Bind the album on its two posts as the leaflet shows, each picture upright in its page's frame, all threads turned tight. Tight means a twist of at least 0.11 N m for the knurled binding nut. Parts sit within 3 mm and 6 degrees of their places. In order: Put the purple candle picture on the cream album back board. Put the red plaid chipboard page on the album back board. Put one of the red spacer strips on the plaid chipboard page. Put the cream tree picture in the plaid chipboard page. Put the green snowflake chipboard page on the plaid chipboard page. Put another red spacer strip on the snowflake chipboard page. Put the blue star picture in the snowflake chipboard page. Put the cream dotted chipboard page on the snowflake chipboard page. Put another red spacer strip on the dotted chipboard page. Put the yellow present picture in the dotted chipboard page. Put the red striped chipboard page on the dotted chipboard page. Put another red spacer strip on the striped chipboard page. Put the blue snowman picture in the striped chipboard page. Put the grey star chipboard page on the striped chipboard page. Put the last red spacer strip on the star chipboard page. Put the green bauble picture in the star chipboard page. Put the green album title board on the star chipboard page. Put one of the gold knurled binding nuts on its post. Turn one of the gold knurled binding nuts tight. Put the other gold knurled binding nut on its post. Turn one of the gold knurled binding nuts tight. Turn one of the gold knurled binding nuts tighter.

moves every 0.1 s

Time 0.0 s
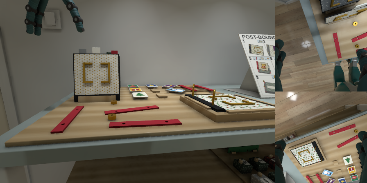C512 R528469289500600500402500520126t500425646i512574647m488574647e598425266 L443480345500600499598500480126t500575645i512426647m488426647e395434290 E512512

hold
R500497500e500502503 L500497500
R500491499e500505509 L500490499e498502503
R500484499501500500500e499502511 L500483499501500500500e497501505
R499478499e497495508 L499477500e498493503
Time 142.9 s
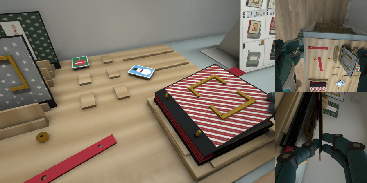C542 R555538284412514546477404486001t500491645i512510646m488508647e625507188 L403473238500600500462500592126t500575645i512426647m488426647e378434170 E478542

R501503501494500485500i500503500
R500502502494500486500i500502500e531464524
R500502502494500486500i500500499
R501503502495500486500i500499500
R502502501495500488500
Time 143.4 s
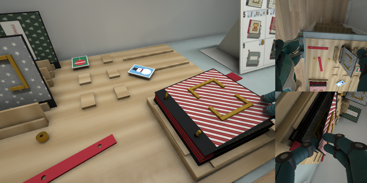C542 R555541285420542542451413496006t500488646i512511646m488512647e641486203 L403473238500600500462500592126t500575645i512426647m488426647e378434170 E478542

R509501500496500492500t500500499
R517500501498500495500
R521499500e497498484
R521495501e495501481
R516483509t500499501i500501500m500501500e499494492
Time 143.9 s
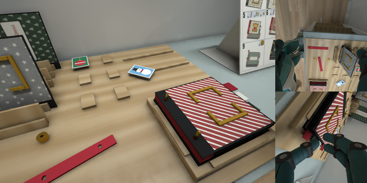C542 R564540287424551541444417499006t500488645i512511646m488512647e644478205 L404473239500600500462500592126t500575645i512426647m488426647e379434172 E478542

R509473518e504486508
R500474529e508487526
R493483534t500499500e509491537
R493490530e505495536
R495494521m500500499e503497524
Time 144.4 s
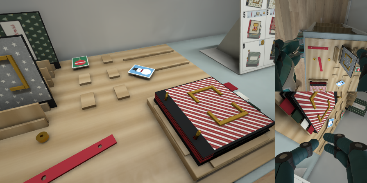C542 R564530299424551540444417499009t500487645i512512646m488513647e646472217 L403473238500600500462500592126t500575645i512426647m488426647e378434170 E478542

R497497510e501499511
Re500500503
hold
hold
Rt500499500i500501500
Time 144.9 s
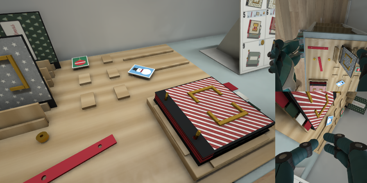C542 R563529302424551541444417499009t500487645i512512646m488513646e647472220 L403473238500600500462500592126t500575645i512426647m488426647e378434170 E478542

Rt500491503i500509503m500509503
R500500500t500471506i500529506m500529506
Rt500453503i500544503m500546503
Rt500453498i500545498m500546498
Rt500464494i500536494m500535494
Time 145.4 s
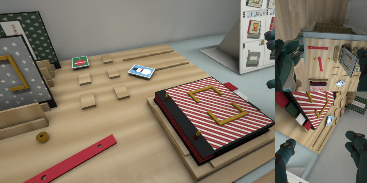C542 R563529302424551541444417499106t500437649i512559650m488560650e647472220 L403473238500600500462500592126t500575645i512426647m488426647e378434170 E478542

Rt500481495
hold
hold
Rt500500499
Rm500501500e499509494
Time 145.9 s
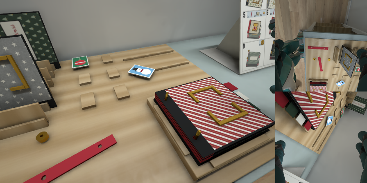C542 R563529302424551540444417499126t500425645i512573647m488573646e647472220 L403473238500600500462500592126t500575645i512426647m488426647e378434170 E478542

Re497520489
Re495526487
Re493529487
Re492530486
R497499503t500508500i500493500m500493500e493525494
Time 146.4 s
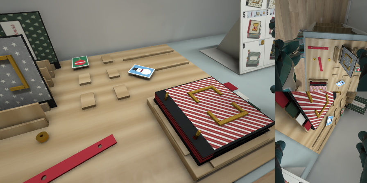C542 R563529302424551541444417499126t500425645i512573647m488574646e643486214 L403473238500600500462500592126t500575645i512426647m488426647e378434170 E478542

R491499509500501500500t500513500i500488500m500488500e498511510
R482498516499501499500t500512500i500488500m500488500e504496531
R473497524498502498500t500509500i500489500m500489500
R465496530497502498500t500507500i500489500m500489500
R460495531496502497500t500506500i500489500m500489500e496489568 Le500500499
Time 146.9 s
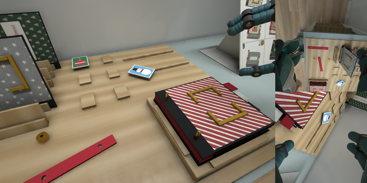C542 R550528315427554541442419504095t500442646i512554647m488555647e645484235 L403473240500600500462500592126t500575645i512426647m488426647e379434172 E478542

R458494529495504497500t500506500i500489500m500489500e488503563
R457494522495505496500t500506500i500488496m500488496e480520555
R456494514494506495500t500507500i500488491m500488492
R453493501491508493500t500508500i500487485m500487485
R451493489489509492500t500509497i500489488m500489488
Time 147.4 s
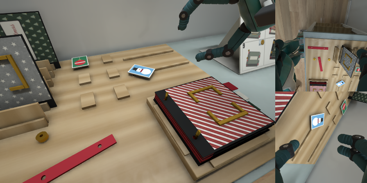C542 R525525320438567540435427520064t500452645i512533635m488534635e632494264 L403473238500600500462500592126t500575645i512426647m488426647e378433170 E478542

R452494479489510491500t500509493i500490493m500490492
R455496472488511490500t500509489i500491497m500490497
R458497468488511490500t500512487i500494499m500494499
R460499466488510490500t500511491i500496500m500496500e426513545
R463503463488510490500t500508495m500498500e425505537
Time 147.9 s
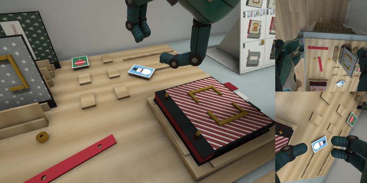C543 R502524303459585534430447547037t500470630i512523631m488524631e598507292 L403473238500600500462500592126t500575645i512426647m488426647e378433170 E478542

R465505461488510490500t500506498e428494533
R465509462487510490500t500505500e431484529
R465512464486510489500e434479522
R465515464486511489500e438478514
R466519465486511490500t500501500e443479508
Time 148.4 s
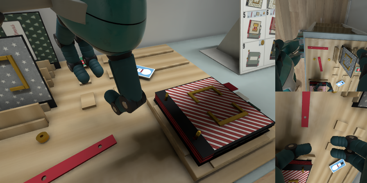C543 R484531282483597518433475570030t500476630i512523631m488523631e560499305 L403473238500600500462500592126t500575645i512426647m488426647e379433170 E478542

R469525467486511490500e451482503
R473529470487510490500e458488498
R479531478490508493500e471501493
R486533485493506495500e484514490
R493527492495504497500
